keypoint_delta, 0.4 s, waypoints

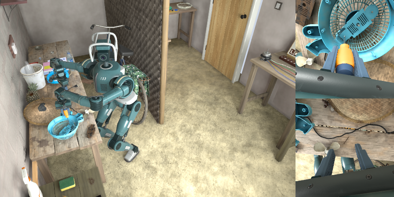R -701 1114 1533, 0 100 0, -66 0 75, 46. L -641 1167 1305, -2 100 2, -97 -1 -24, 30. Base. Camera 1349, -1 62 79, 100 1 0

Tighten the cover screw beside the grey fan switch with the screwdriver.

R499501499501500501501500501 L496511500536501522475500481 B500500500
